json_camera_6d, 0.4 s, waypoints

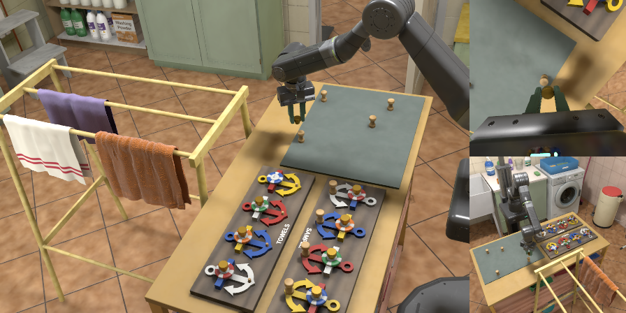R 203 -125 1687, 12 76 64, -98 21 -6, 24. Base. Camera 1109, -12 -76 -64
{"arm": {"position": [0.203, -0.125, 1.687], "rotation": [0.181, 0.617, -0.766, -0.976, 0.208, -0.064], "gripper": 0.024}, "base": [0.000, 0.000, 0.000]}

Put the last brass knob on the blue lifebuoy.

{"arm": {"position": [0.157, -0.051, 1.607], "rotation": [0.657, 0.418, -0.627, -0.745, 0.492, -0.451], "gripper": 0.019}, "base": [0.000, 0.000, 0.000]}
